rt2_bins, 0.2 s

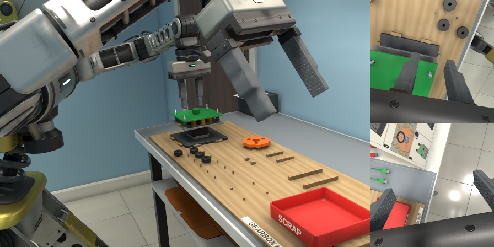R 470 -514 289, 37 -41 -83, -74 -67 0, 110. L 416 131 147, 0 0 -100, -96 -29 0, 36. Base. Camera 328 -906 378, 6 96 -27, 99 -8 -8

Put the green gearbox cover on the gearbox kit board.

0 128 128 128 128 128 128 0 136 166 131 128 128 128 172 128 128 128
